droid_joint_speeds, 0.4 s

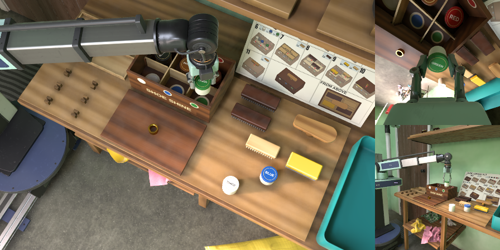R joints -24 99 163 158 0 -99 -107, 755 315 179, 1 0 -100, 76 65 0, 44. Torso joints 588. Base. Camera 988 -167 1236, -18 31 -93, 89 46 -2

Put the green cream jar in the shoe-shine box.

[0.00, 0.00, -0.001, -0.001, 0.00, 0.00, 0.00, 0.67, 0.000, 0.000, 0.000, 0.000]
